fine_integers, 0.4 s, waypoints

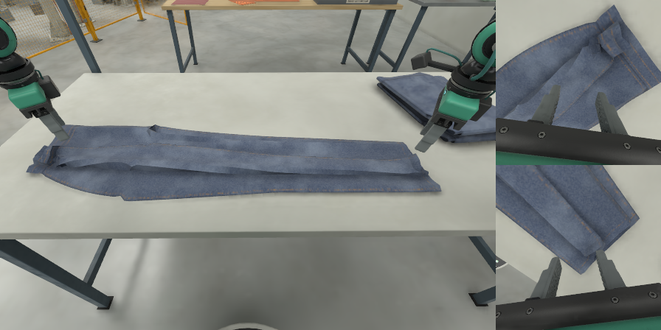R 523 -394 923, 7 0 -100, 81 -59 6, 50. L 566 445 919, 7 0 -100, 80 60 6, 50. Base. Head 0 46. Camera 134 0 1241, 69 0 -72, 0 -100 0
52321,-39355,92329,27684,14093,1020,4958,56634,44471,91858,13828,27537,542,5019,0,0,0,-1,7996

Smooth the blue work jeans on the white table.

54359,-37204,88970,24752,20319,-1160,4658,59811,40006,88519,20377,24868,-1079,4719,-17,0,0,-1,7996
